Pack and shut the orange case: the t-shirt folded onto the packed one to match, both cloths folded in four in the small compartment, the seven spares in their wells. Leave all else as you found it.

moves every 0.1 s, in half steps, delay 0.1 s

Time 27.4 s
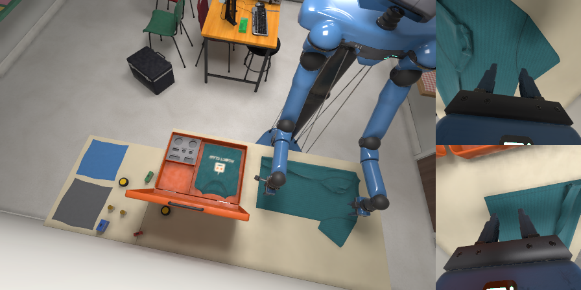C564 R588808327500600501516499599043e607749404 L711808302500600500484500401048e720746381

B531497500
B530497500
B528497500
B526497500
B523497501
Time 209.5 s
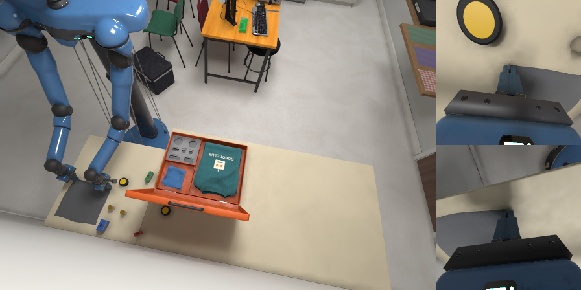C564 R291840348500600496521504598003e289763429 L346840337499600496479496402002e377761411

R504500536 L505500538502498499500
R505500541500498500500 L506500542
R507500547 L508500549
R508500551 L509500553501498502500
R507500554501498502500 L508500559
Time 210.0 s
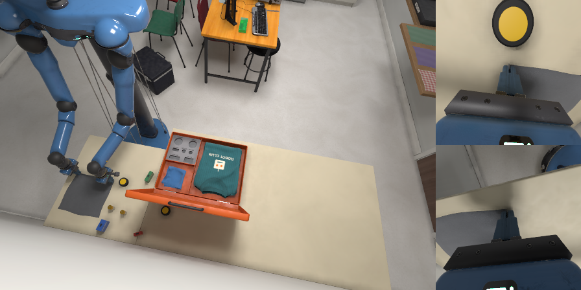C564 R292840360500600496520504598003e289768442 L347840348500600497480497402002e381767423

R508500556 L509500560
R509500560 L510500565500498500500
R509500563 L511500566
R510500565500498500500 L509500567
R510500565 L509500567
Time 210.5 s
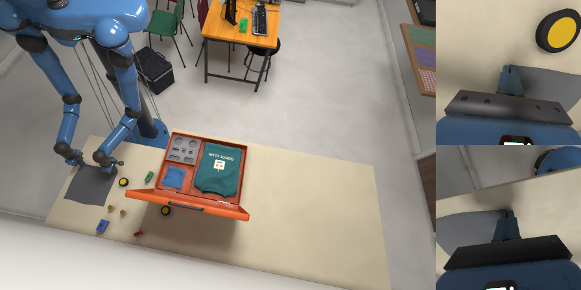C564 R295840376499600496519504598003e289772459 L350839366499600497481497402002e388771440

R510502565 L511500566500498500500
R511502563502498499500 L511500566
R509500560 L511500563502498499500
R510500557 L511500559
R510500555 L508500556
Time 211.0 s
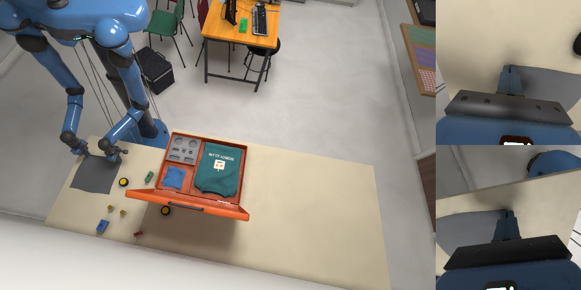C564 R297840392500600497517503598003e288772473 L352839382500600497482497402002e395772452

R508500551500498500500 L508500551501498502500
R506500545 L507500547
R505500541 L508500541
R505500538 L507500537
R506502535 L506500535
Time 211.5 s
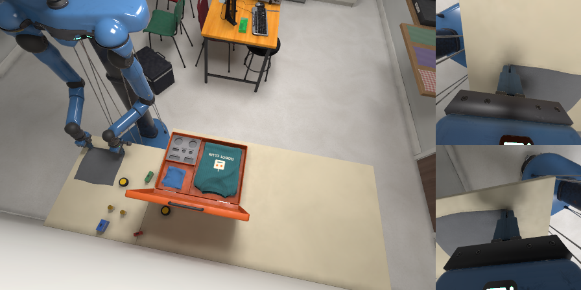C564 R299840406500600496517504599003e285771487 L355839397499600497483497401002e403771463

R505500531 L506500532
R506500528 L506500528
R503500515 L503500518
R501500504
R500500500
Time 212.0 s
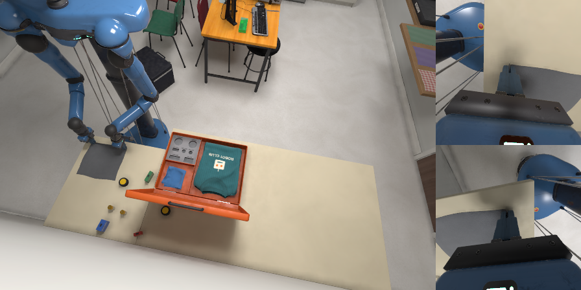C564 R300840413499600496516504599003e283769492 L356839404499600497483497401002e407770466

hold
hold
hold
R500494500 L500494500
R500488500 L500488500
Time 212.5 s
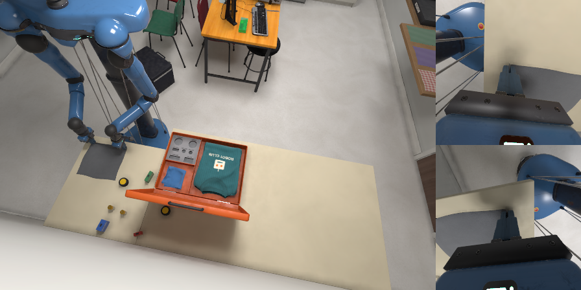C564 R300840413500600497516503599003e283769492 L356839404499600498483497401002e407770466

R499486498 L499486498
R499484496 L500484497
R499482496 L499484496
R498482494501498502500 L500484493
R499482491 L499482491502498499500
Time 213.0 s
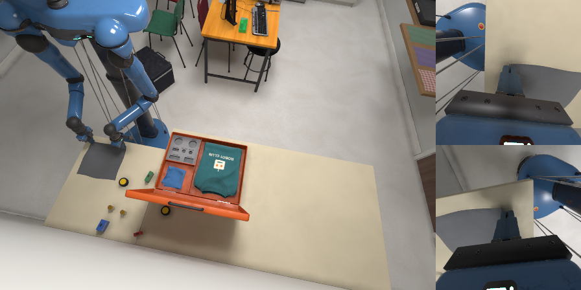C564 R300836412500600497517503599003e283769492 L356836403499600497483497401002e407770466

R499480488502500499500 L497480490
R497478485 L498478484502500499500
R498478480503500500500 L498478480
R497478475 L495478476503500500500
R495478469503500500500 L494478472504500499500
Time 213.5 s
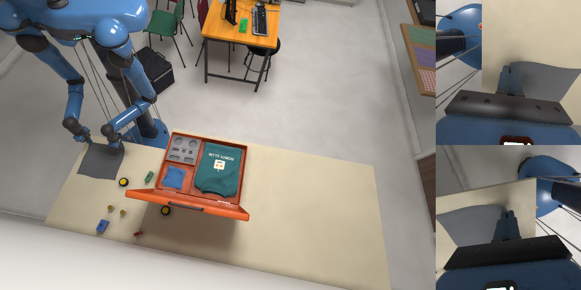C564 R300830408499600498516502599003e285771486 L355829399500600499484499401002e403771463

R493478463504500499500 L495478466
R493480460504500499500 L495482462504500499500
R493482453504500499500 L493484456504500499500
R492486449504500499500 L494486450504500499500
R490490445507500500500 L494490448506500498500
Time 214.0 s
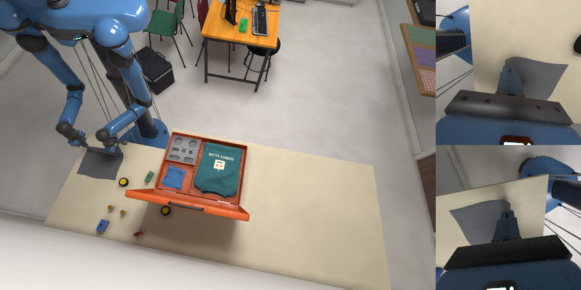C564 R298824397500600502516498599003e288772473 L353824389500600503484503401002e395772453

R490494443507500500500 L491494447506500498500
R490498443504500499500 L492500444506500498500
R490504443504500499500 L492504444506500498500
R490508445504500499500 L492508449504500499500
R490512448504500499500 L492512451504500499500
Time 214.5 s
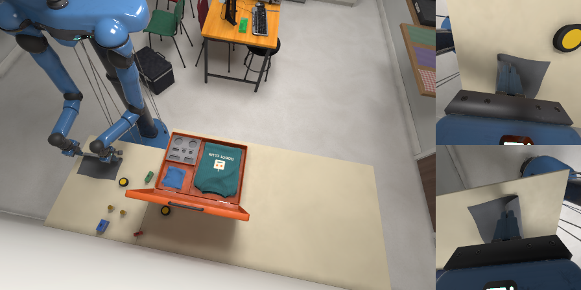C564 R296824382501600507516493598003e289772457 L351824375501600509484509402002e388772440

R491516454504500499500 L493516456
R494518458503500500500 L495518459502500499500
R495520462503500500500 L495522466504500499500
R494522468503500500500 L496522471
R494522475 L497522475
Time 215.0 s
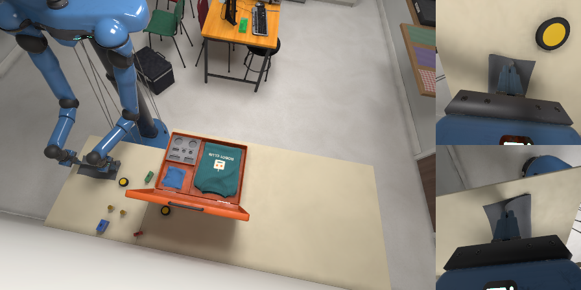C564 R294829369502599512516488598003e289768440 L349829362502599513484513402002e382768426

R495522479502500499500 L498520480502500499500
R497520485 L498520487
R499518488 L499518488
R499518491 L500518493
R498516494501500502500 L500516493
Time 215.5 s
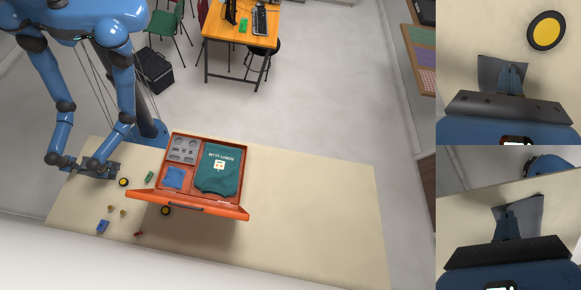C564 R293835364502599513516486598003e289766435 L349835357502599514484514402002e380766421

R499516496 L500514497
R499514496 L500514497
R499514498 L502514499
R499512498 L500512500
L500506500
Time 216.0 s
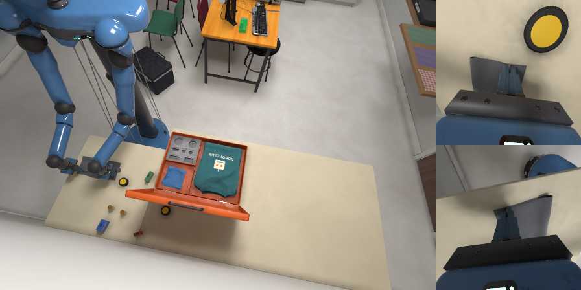C564 R293840363502599514516486598003e289765432 L349840356502599514484514402002e380765419

L500502500502500499500
hold
hold
R498500501500500500517 L501498502500500500518
hold
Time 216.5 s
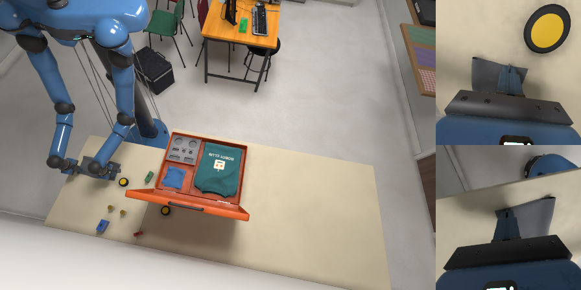C564 R292840363502599514516486598003e289765432 L348840356502599515484515402002e380765419

R500500500
hold
hold
hold
L500500500
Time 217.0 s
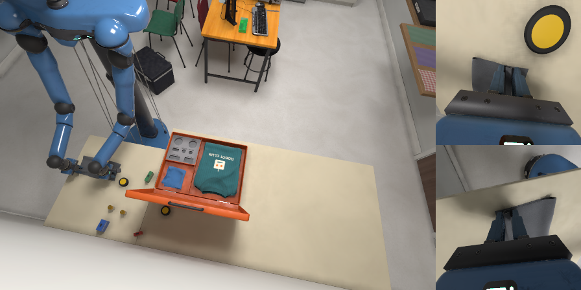C564 R292840363502599514516486598020e289765432 L349840356502599515484515402020e380765419

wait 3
L499500498
R498500494 L499498491
R498498487 L498498484
R496498481 L498500480
R496498478 L496500478
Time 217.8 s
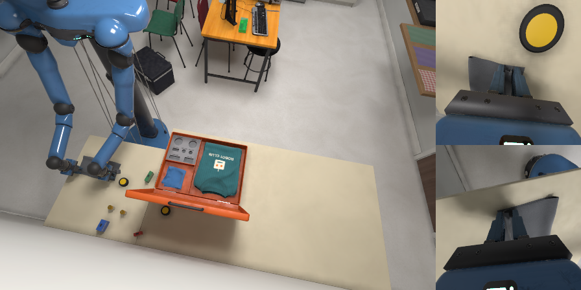C564 R292840361502599514516486598020e289764431 L348840354502599515484515402020e379764417

R498498480 L496498478
R497498482 L497498482500498500500
R497494490 L498492487500496500500
R499486496497502500503 L499486496497494500500
R499484498 L499482498497492500500
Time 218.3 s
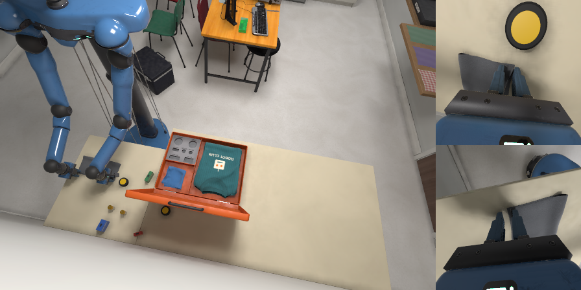C564 R291839356502599513516486598020e289762426 L347838349502599514487514402020e377762412

R498484501498502501500 L498482501499492498503
R500482500498502501500 L499480498497492500500
R500482500498502501500 L499482498497490500504
R497482500498502501500 L500482497499488498500
R497482500497502500503 L500482497499488498500
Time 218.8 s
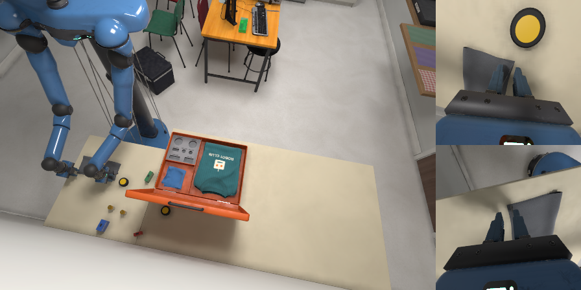C564 R291834356501599512518488598023e289763428 L347833349502599512496512401024e378763414

R496480501497504500500 L500486500497486500500
R494480502498506501500 L500490500497482500500
R494480502498508501500 L498490501499476498500
R494480505498510501504 L498492501499472498503
R489478508498510501500 L500494503500470500500
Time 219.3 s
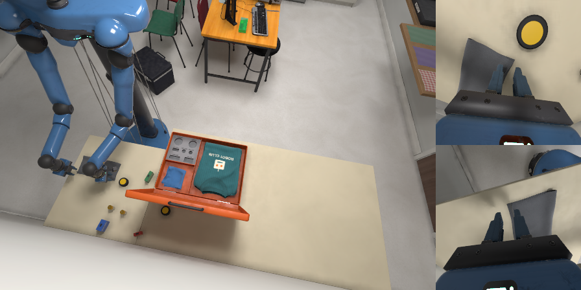C564 R289829356501600509524491597030e288764431 L347830349501599511516510402024e379763415

R485476511498510501500 L501492504500468500504
R482476513498512501500 L501492504499468498500
R480476517498512501505 L500494507499466498500
R477476519498512501500 L500492507497466500500
R472476523498512501500 L501492509497464500500
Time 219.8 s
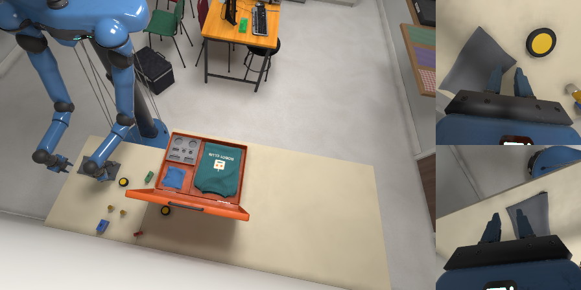C564 R285822360501600507534493594035e287766435 L347829350498600510543509410028e380764417

R470478527498512501500 L503494510499464498500
R467478529498512501505 L501496512499464498503
R464480531498512501500 L501496514500466500500
R463480534498512501500 L501496514500466500504
R461482535497512502500 L502496513497466500500
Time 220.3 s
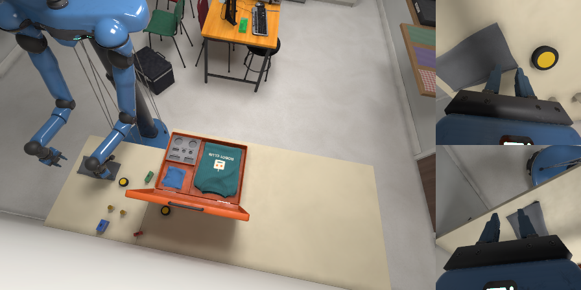C564 R275816368501600505546495589040e285769444 L348827353496600507573508432032e382767422

R460484537498512501504 L503496515497468500500
R460486537498512501500 L503498518500470500500
R461488535498510501500 L502498516500472500500
R463490534498508501500 L503498515499474498500
R465492533498508501503 L502498513499476498503
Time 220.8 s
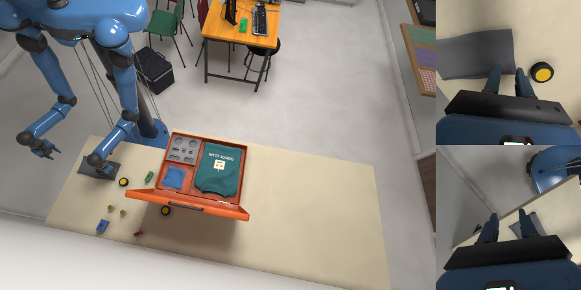C564 R265812377501600502554498584044e284770451 L348827357495600504588507453032e384768427

R466494532498508501500 L502500513500478500500
R470494530498508501500 L502498513500480500500
R471494528500506500500 L502498513500482500500
R472496526500506500500 L502500513500484500500
R475496523 L503500510499486498500
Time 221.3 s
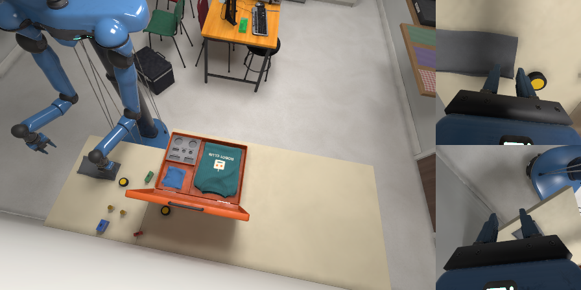C564 R255811386501600501560499580047e284772457 L349826361494600503596506473035e386770432

R476498522500504503503 L501500509499486498500
R478498521500506503500 L501500509500486500500
R481498519 L501500509500488500500
R488498511500502500500 L502500506
hold
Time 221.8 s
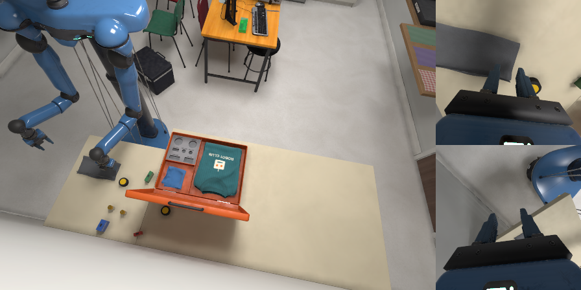C564 R250810391500600500563500578050e284772460 L349826363495600502599505484035e386770434

L500498500
R500500500
hold
hold
L500508500
L500520500
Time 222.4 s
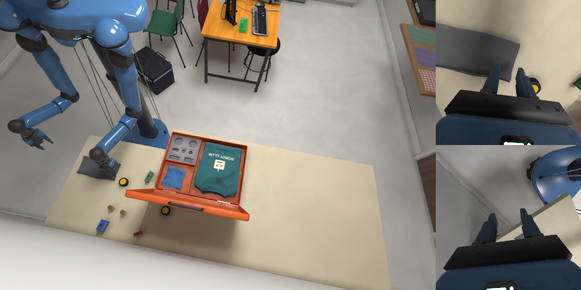C564 R250810391500600500563500577050e284772460 L349826363495600502599505484035e386770434

L499530498
L500538497
L500540497
L499538498
L500532500
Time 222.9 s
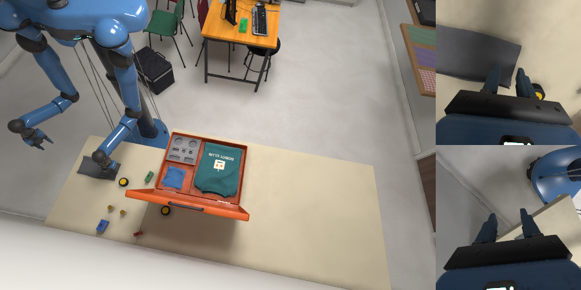C564 R250810391500600500563500577050e284772460 L349836363495600502599505484035e386770433

L500524500
L500512500
hold
hold
hold
L501502502
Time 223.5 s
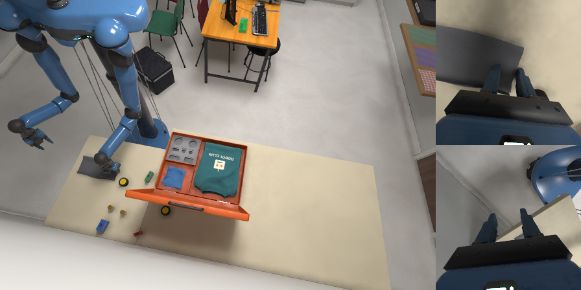C564 R250810391500600500563500577050e284772460 L349840363495600502599505484035e386770433

L500504500
L500506500
L500506500
L500506500
L500506500
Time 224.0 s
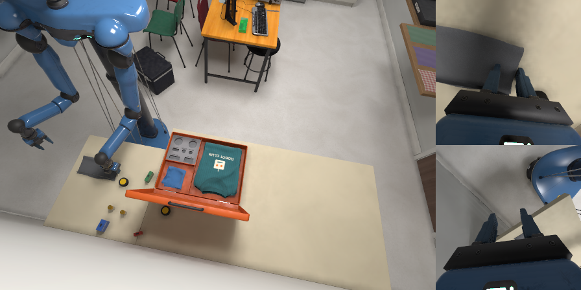C564 R250810391500600500563500577050e284772460 L349841363495600502599505484035e386770433

hold
L500504500500500500495
L498504501
L497504502501500502490
L497506502
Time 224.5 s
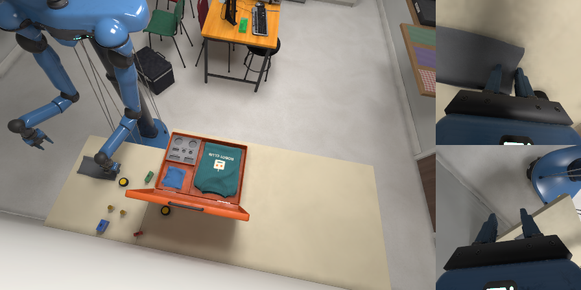C564 R250810391500600500563500577050e284772460 L349842363495600501599505484026e386770433

L497506502500500500497
L496504501
L497504502501500502497
L497506502
L497506502502500499496
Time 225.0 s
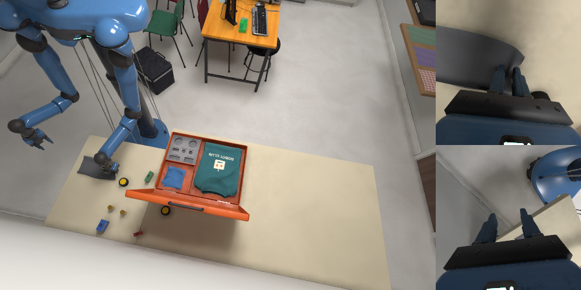C564 R250810391500600500563500577050e284772460 L348842363494600501599506484020e386770433

hold
L497506502500500500497
L496508501
L497506502500500500493
L492506503502500499493
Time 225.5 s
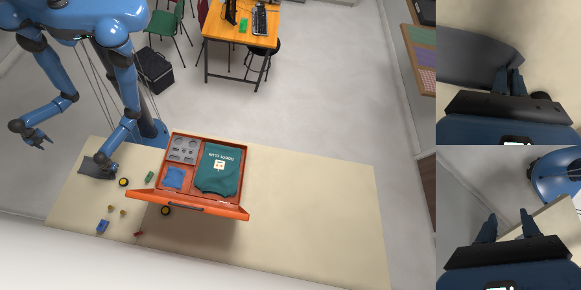C564 R250810391500600500563500577050e284772460 L347841363494600501599506484009e385770433

L490506503
L492506503
hold
hold
L498504501
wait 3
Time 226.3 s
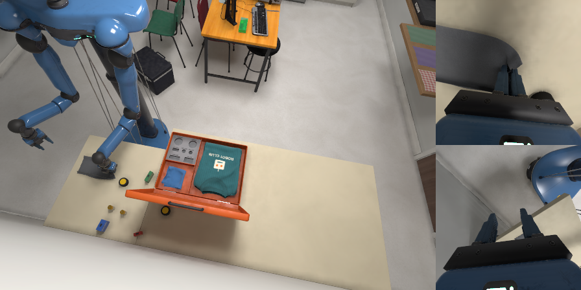C564 R250810391500600500563500577050e284772460 L345841363495600502599505484009e385770432

L498498501
L498492501
L498488501
L498484501
L496482501
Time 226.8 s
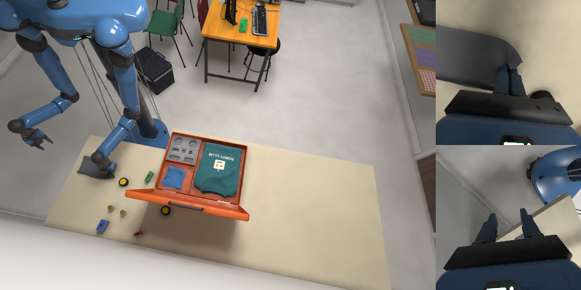C564 R250810391500600500563500577050e284772460 L345840363495600502599505484008e385770432

L494480502499500498500
L491480501
L490480503
L487476502499500498500
L482474503500500497500
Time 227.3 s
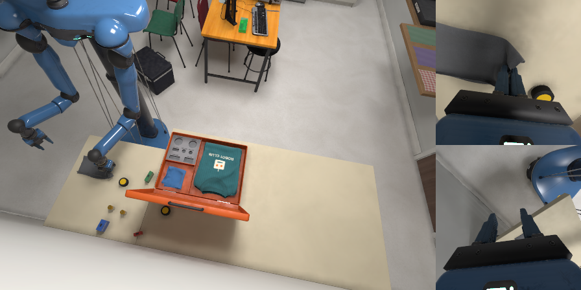C564 R250810391500600500563500577050e284772460 L342833364496600501599504484008e384770433

L478474504500500497500
L472474506499500496500
L468474506499500496500
L462476505499500496500
L458478506498500494500
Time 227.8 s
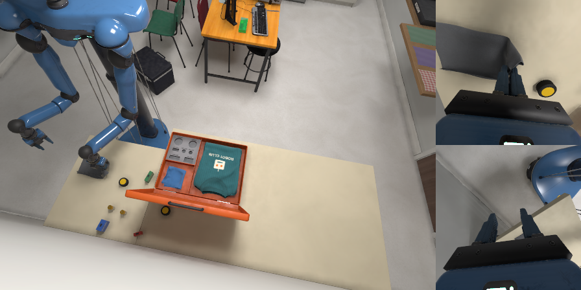C564 R250810391500600500563500577050e284772460 L334826365500600501599500484008e380769430

L453480510500502493500
L451484511500500493500
L447490509498500494500
L447494509498500494500
L448498510500500493500
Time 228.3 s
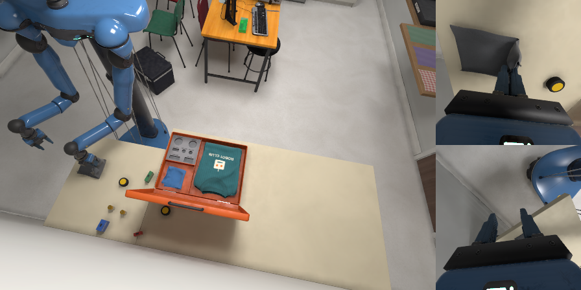C564 R250810391500600500563500577050e284772460 L322823367506600499598494484008e373766427

L448504510500500493500
L451508508498500494500
L456512507498500494500
L461516508499500496500
L468518506499502496500
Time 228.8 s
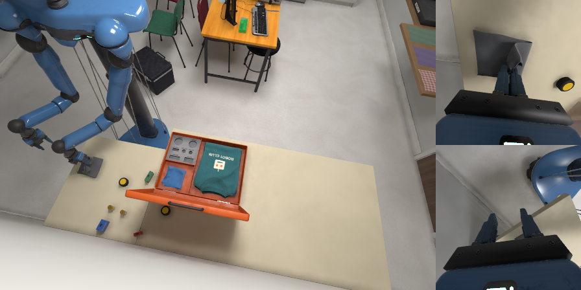C564 R250810391500600500563500577050e284772460 L307826370513599498598487484008e360761422

L472520506
L476520505499500498500
L481520504
L484520502499500498500
L487520502
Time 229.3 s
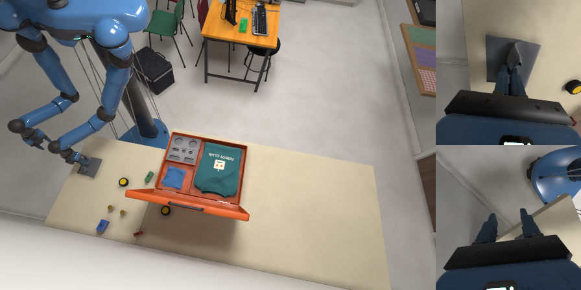C564 R250810391500600500563500577050e284772460 L301832371516599497597484484009e354756420

L491518501
L494516502500500500500
L496514501
L498514501
L498514501
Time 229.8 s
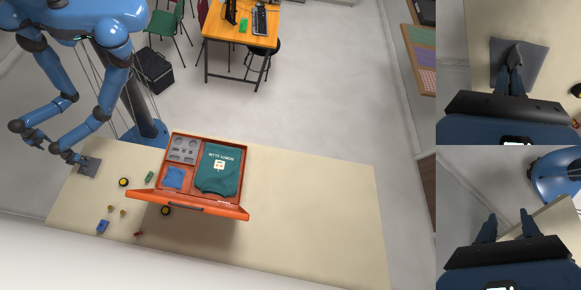C564 R250810391500600500563500577050e284772460 L299836371516599497597483484009e351754419

L498512501
L500508500
L500502500
L500500500
hold
L500500500499500498500
L500500500499500498515
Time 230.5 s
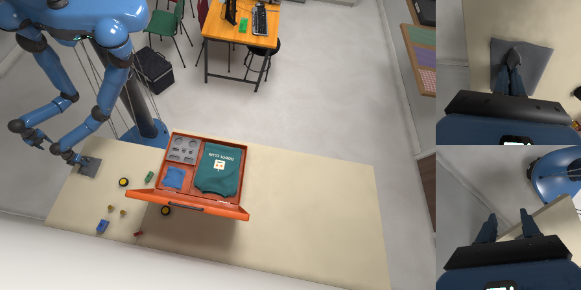C564 R250810391500600500563500577050e284772460 L299838371516599497597483484009e349753418

hold
hold
hold
hold
hold
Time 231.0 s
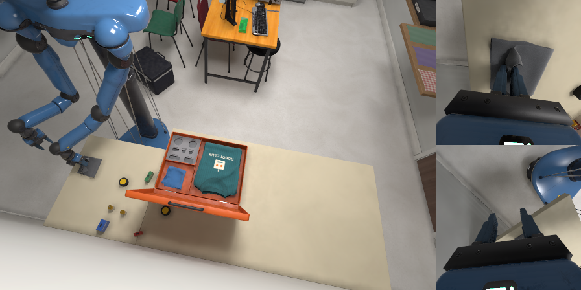C564 R250810391500600500563500577050e284772460 L299838371517598497597483484024e349753418

hold
hold
hold
hold
L498498501
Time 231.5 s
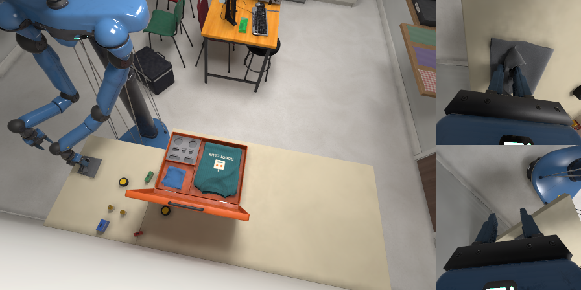C564 R250810391500600500563500577050e284772460 L299838371517598497597483484024e349753418

L491498504
L480500507
L474500509
L470498510
L470498510
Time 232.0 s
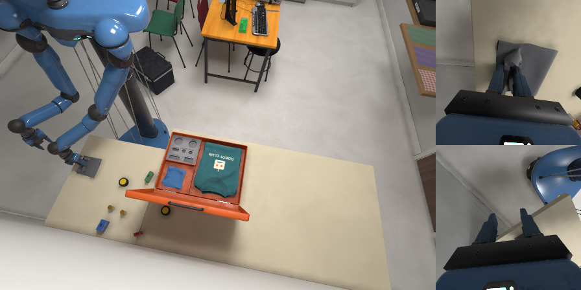C564 R250810391500600500563500577050e284772460 L295838373517598497597483484024e344749417

L473498510
L485490506501500502500
L496480501501500502503
L503476500500500503500
L503472500500500503504
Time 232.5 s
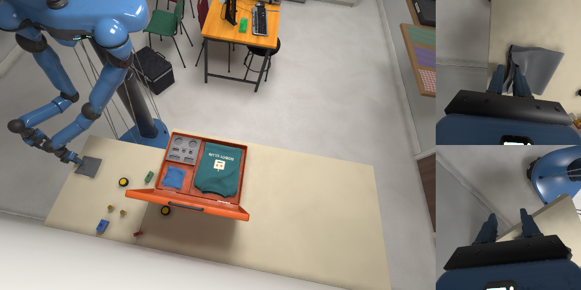C564 R250810391500600500563500577050e284772460 L290835374516599497597483484024e343748417

L503470500502500503500
L504470499501500504503
L510478497500500507500
L518484497503500510504
L534486493504500512500
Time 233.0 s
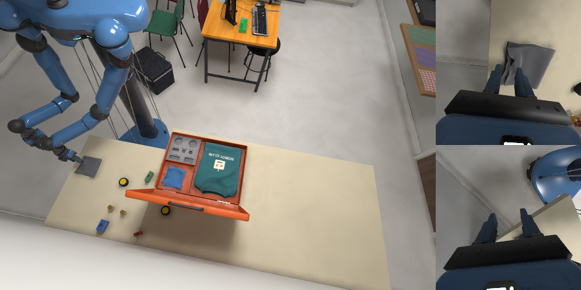C564 R250810391500600500563500577050e284772460 L292828374511599498598489484035e351755421

L552488487503500515500
L564490486502500513500
L568494485501500512504
L565496485503500510500
L558498485501500509500
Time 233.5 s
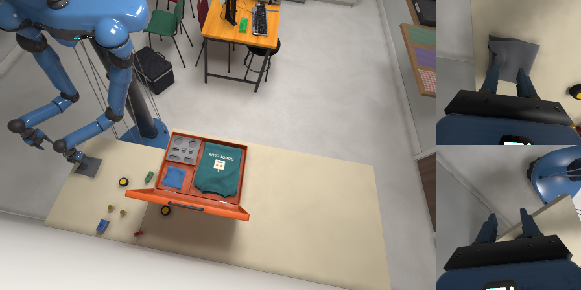C564 R250810391500600500563500577050e284772460 L307825370498600500599502484039e368764425

L549500486500500507500
L540500491501500504500
L524500495501500502500
hold
L501500502
